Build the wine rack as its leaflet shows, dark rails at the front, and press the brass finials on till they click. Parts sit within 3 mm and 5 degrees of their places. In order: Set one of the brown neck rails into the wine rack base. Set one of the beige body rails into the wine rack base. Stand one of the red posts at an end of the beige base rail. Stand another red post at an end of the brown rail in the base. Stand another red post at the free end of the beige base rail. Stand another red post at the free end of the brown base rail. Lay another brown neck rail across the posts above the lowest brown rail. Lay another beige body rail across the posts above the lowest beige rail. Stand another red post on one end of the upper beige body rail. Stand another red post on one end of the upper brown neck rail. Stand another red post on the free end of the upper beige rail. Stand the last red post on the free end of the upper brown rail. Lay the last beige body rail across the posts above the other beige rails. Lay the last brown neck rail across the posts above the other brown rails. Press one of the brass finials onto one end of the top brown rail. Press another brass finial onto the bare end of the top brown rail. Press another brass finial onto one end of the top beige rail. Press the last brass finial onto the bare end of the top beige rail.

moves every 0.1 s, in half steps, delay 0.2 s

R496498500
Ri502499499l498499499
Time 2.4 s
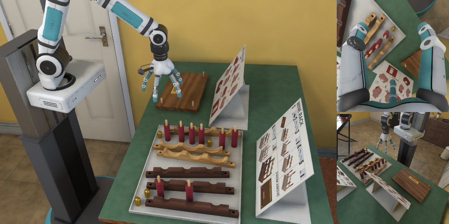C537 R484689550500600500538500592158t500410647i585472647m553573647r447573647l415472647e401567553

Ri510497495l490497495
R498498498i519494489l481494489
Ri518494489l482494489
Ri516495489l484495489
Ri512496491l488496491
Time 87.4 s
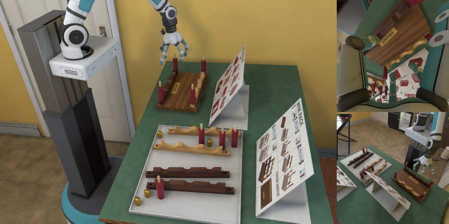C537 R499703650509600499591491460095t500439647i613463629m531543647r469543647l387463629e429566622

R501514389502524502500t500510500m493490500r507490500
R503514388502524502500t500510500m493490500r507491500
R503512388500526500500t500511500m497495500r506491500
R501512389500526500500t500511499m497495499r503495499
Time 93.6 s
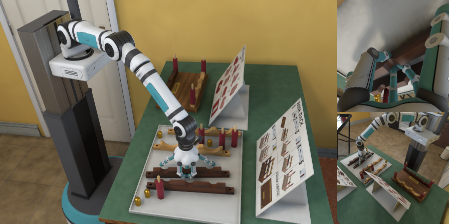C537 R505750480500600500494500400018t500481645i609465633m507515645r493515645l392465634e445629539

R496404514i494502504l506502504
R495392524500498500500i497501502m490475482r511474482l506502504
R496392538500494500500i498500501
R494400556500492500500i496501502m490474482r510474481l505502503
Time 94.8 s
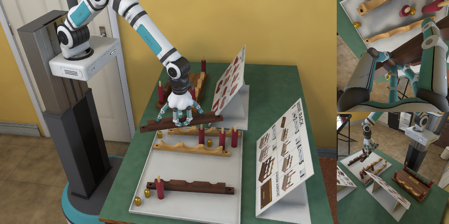C537 R502705514500600500514500401018t500481645i592470644m507514645r493514645l409471644e436580562

R487496611502470500500
R487496611500470500500m493474483
R485496611500470500500
R485494611502470500500m494474483r507473482
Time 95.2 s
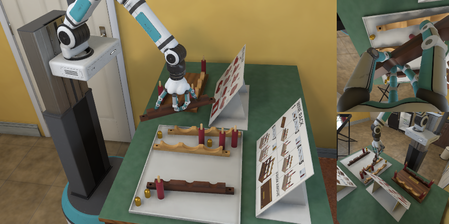C537 R500704538500600500534500406018t500481645i589471645m507514645r492514645l410471645e434572574

R485496611502468500500
R487496611502468500500
R485496611502468500500
R485496609502468500500m495474483r506473482
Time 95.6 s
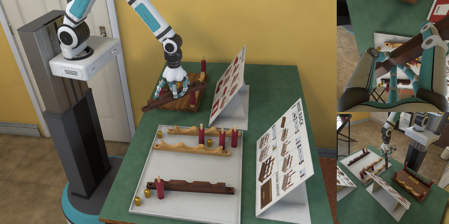C537 R497704559500600499552500415018t500481645i589471645m508514645r492514645l411471645e431566585

R485496609500468500500
R487496611500470500500
R487494611502472500500t500532475m495474484r505473483
R485494609502472500500
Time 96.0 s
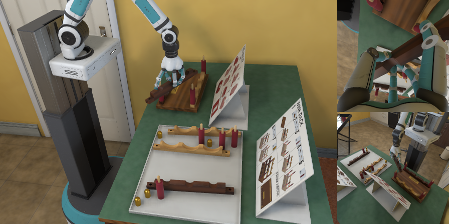C537 R495704587500600499573500432018t500481645i589471645m508514645r492514645l411471645e429563595

R485496609502472500500
R485498611502472500500m496474484r504473483
R487498611502474500500
R487498609502478500500
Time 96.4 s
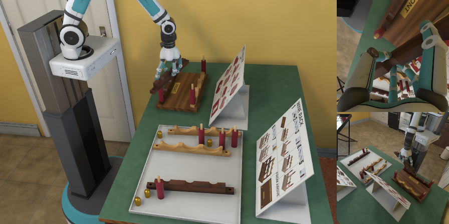C537 R492703611500600499586500449018t500481645i589471645m508514645r492514645l411471645e427562605

R487500609502480500500m497474485r503472483
R486506605502482500500
R487510597502484500500
R490514571502490500500
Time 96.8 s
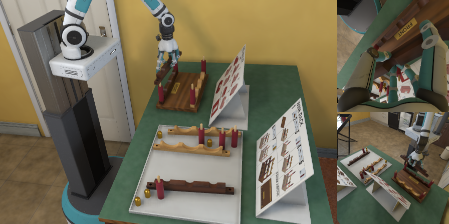C537 R490704635500600499594500465018t500481645i589471645m508514645r492514645l411471645e427563615

R493516543502494500500m499474485
R496512518
Rr502473483
R498496500
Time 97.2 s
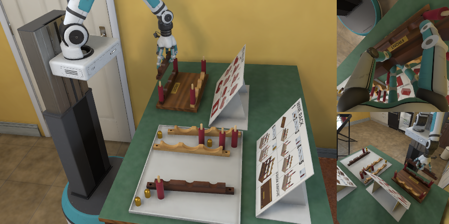C537 R488707652499600499596501474018t500480645i589471645m508513645r492513645l411471645e429566623

hold
hold
Rt500533474m500474486r501473484
R496498496
hold
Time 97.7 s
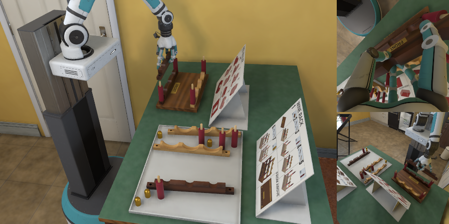C537 R488708652499600500596501474018t500480645i589471645m508513645r491513645l411471645e429567624

hold
R498496498
hold
Rm501474486r500472485
R498500498
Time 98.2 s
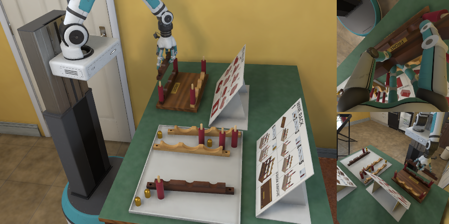C537 R488708652499600500596501474018t500480645i589471645m509513645r491513645l411471645e429567623

R498504496
R499508494502502500500
R496510496
R496510498
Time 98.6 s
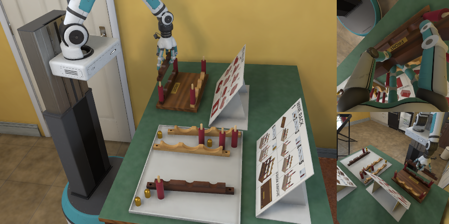C537 R488709652499600500596501474018t500480645i589471645m509513645r491513645l411471645e430567624

R498510500
R498508500m502474487r499472484
R498506500
R496504498
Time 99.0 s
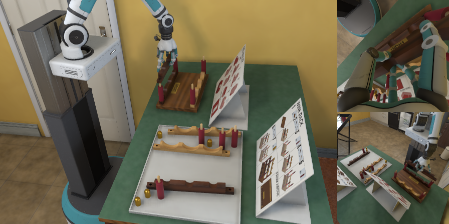C537 R488712651499600501596501473018t500480645i589471645m509513645r491513645l411471645e432568624

hold
hold
hold
R498504500
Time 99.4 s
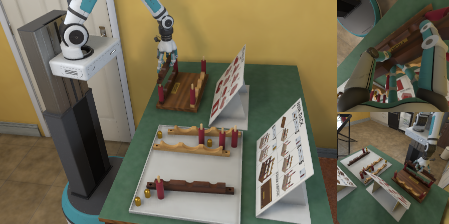C537 R488713651499600501596501473019t500480645i589471645m509513645r491513645l411471645e432569624

R498510500
R498516500m503474486r498472484
R498516500
R496516498
R496512498
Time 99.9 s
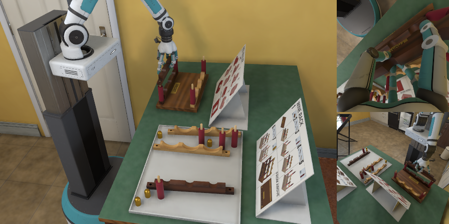C537 R488715651499600501596501473019t500480645i589471645m509513645r491513645l411471645e434571625

R496508498
R498504500
Rt500534473m504474487r497472485
hold
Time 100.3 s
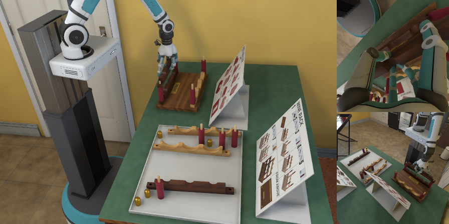C537 R488719651499600501596501473019t500480645i589471645m509513645r491513645l411471645e436572626

hold
R496498498t500533475m502476488r499474486
R496500498t500517490m501488495r499486494
Rt500499500m500499500r500499500
Rm501500500r499500500
Rm501501500r499501500
Rt500501499m502501500r498501500
